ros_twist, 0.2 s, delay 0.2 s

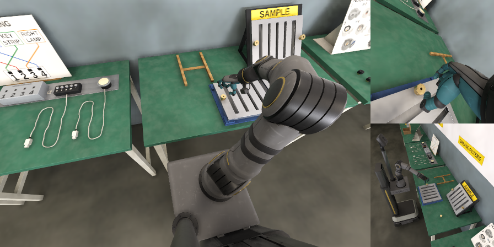R 429 -150 88, 0 0 -100, 84 54 0, 24, tips 13 14 90, 14 65 91, 6 37 62. Base. Camera 5 144 602, 49 -11 -86, -22 -98 0

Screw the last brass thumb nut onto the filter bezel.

twist: {linear: {x: 0.000, y: 0.007, z: 0.001}, angular: {x: 0.00, y: 0.00, z: 0.00}}
gripper: {position: 0.024}
thumb: {thumb_x: 0.000, thumb_y: 0.000, thumb_z: 0.000}
index: {index_x: 0.000, index_y: 0.000, index_z: 0.000}
middle: {middle_x: 0.000, middle_y: 0.000, middle_z: 0.000}
cmd_vel: {linear: {x: -0.005, y: -0.080}, angular: {z: 0.00}}
